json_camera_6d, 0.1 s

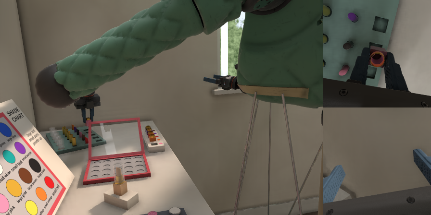R 270 -162 1442, -80 -25 54, 59 -21 78, 110. L -354 58 1266, -8 90 42, 86 -15 49, 24. Base. Camera 1155, -5 -98 -20
{"right": {"position": [0.270, -0.162, 1.442], "rotation": [0.078, -0.947, -0.312, 0.592, -0.208, 0.779], "gripper": 0.110}, "left": {"position": [-0.354, 0.058, 1.266], "rotation": [-0.507, -0.401, 0.763, 0.858, -0.150, 0.491], "gripper": 0.024}, "base": [0.000, 0.000, 0.000]}

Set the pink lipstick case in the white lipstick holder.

{"right": {"position": [0.270, -0.162, 1.443], "rotation": [0.078, -0.947, -0.312, 0.592, -0.208, 0.779], "gripper": 0.110}, "left": {"position": [-0.354, 0.047, 1.263], "rotation": [-0.507, -0.398, 0.765, 0.858, -0.152, 0.490], "gripper": 0.018}, "base": [0.000, 0.000, 0.000]}
